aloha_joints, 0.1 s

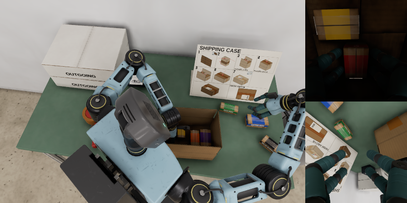R joints 75 37 -43 69 -87 105 31, 565 -201 245, -1 53 -85, -100 -1 0, 35, tips 19 -26 131, 19 26 131, -19 25 131, -19 -25 131. L joints 88 24 -106 131 -103 79 -33, 267 32 36, 0 0 -100, -78 -63 0, 48, tips 19 32 131, 19 -32 131, -19 -31 131, -19 32 131. Torso joints 610. Base. Camera -57 -200 1062, 35 37 -86, 70 -72 -2
[1.535, 0.424, -1.843, 2.288, -1.791, 1.377, -0.568, 0.43, 0.019, 0.032, 0.131, 0.019, -0.032, 0.131, -0.019, -0.031, 0.131, -0.019, 0.032, 0.131, 1.310, 0.644, -0.753, 1.202, -1.513, 1.832, 0.543, 0.31, 0.019, -0.026, 0.131, 0.019, 0.026, 0.131, -0.019, 0.025, 0.131, -0.019, -0.025, 0.131, 0.610, 0.000, 0.000, 0.000]

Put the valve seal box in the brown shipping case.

[1.598, 0.441, -1.749, 2.322, -1.671, 1.431, -0.572, 0.42, 0.019, 0.032, 0.131, 0.019, -0.032, 0.132, -0.019, -0.032, 0.131, -0.019, 0.032, 0.131, 1.318, 0.611, -0.791, 1.193, -1.559, 1.820, 0.368, 0.53, 0.019, -0.043, 0.131, 0.019, 0.043, 0.131, -0.019, 0.043, 0.131, -0.019, -0.043, 0.131, 0.610, 0.000, 0.000, 0.000]
